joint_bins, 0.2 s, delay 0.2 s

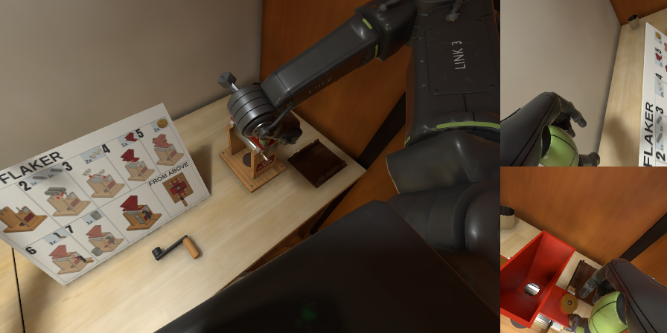R joints 112 45 -125 132 -108 101 -9, 382 -265 989, 18 2 -98, 14 -99 1, 16, tips 15 25 124, 15 68 125, 7 44 74, -10 40 66, -22 39 59. L joints 100 54 -86 78 104 -68 -19, 578 283 1131, 1 1 -100, -74 67 0, 25, tips 15 -19 125, 15 -74 125, 7 -43 74, -10 -41 66, -21 -39 60. Torso joints 463. Base. Head -29 56. Camera 85 -33 1419, 49 -27 -83, -49 -87 0

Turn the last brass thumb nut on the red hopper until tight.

126 125 129 116 128 125 120 43 128 128 128 128 128 128 128 128 128 128 128 128 128 128 128 128 128 128 128 128 128 128 64 128 128 128 128 128 128 128 128 128 128 128 128 128 128 128 128 128 128 128 128 128
